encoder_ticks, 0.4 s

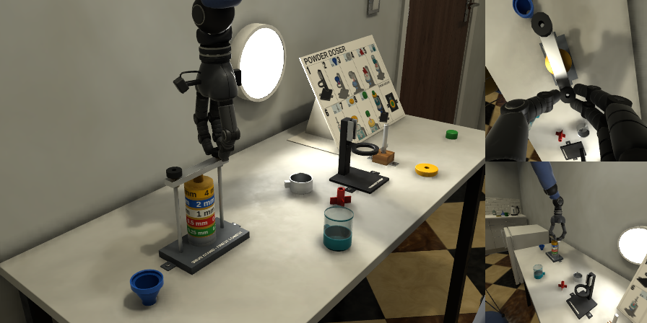R joints 137 7 -145 105 -34 35 -163, 756 -33 205, 0 0 -100, 97 -26 0, 18, tips 0 -21 176, 15 22 177, -15 18 178. Torso joints 621. Base. Camera -2 564 604, 69 -60 -41, -66 -75 -2
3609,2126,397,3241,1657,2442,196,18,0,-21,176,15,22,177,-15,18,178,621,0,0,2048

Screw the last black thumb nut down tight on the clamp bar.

3521,2211,553,3223,1448,2393,541,1,0,0,168,15,7,172,-15,1,171,620,0,0,2048
